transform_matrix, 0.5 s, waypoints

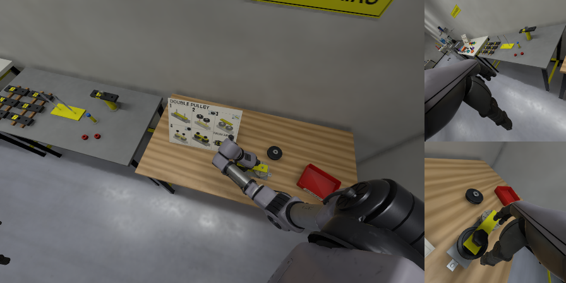R 312 -387 996, 1 0 -100, -74 -67 -1, 85, tips 15 -3 124, 25 97 125, 5 97 125, -11 40 66, -27 38 59. L 592 425 1313, 0 0 -100, -100 0 0, 96, tips 15 12 123, 26 -105 124, 5 -106 125, -16 -106 122, -40 -102 103. Base. Camera 205 -43 1883, 32 -30 -90, -69 -73 0
right matrix: 0.669 -0.744 0.006 0.312 -0.744 -0.669 0.003 -0.387 0.001 -0.006 -1.000 0.996; gripper: 0.085; thumb: 0.015 -0.003 0.124; index: 0.025 0.097 0.125; middle: 0.005 0.097 0.125; ring: -0.011 0.040 0.066; little: -0.027 0.038 0.059
left matrix: 0.001 -1.000 0.002 0.592 -1.000 -0.001 0.002 0.425 -0.002 -0.002 -1.000 1.313; gripper: 0.096; thumb: 0.015 0.012 0.123; index: 0.026 -0.105 0.124; middle: 0.005 -0.106 0.125; ring: -0.016 -0.106 0.122; little: -0.040 -0.102 0.103
base: 0.000 0.000 0.000

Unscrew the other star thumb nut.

right matrix: 0.507 -0.862 0.000 0.337 -0.862 -0.507 -0.002 -0.396 0.002 0.001 -1.000 0.998
left matrix: 0.001 -1.000 0.000 0.592 -1.000 -0.001 0.000 0.425 0.000 0.000 -1.000 1.312
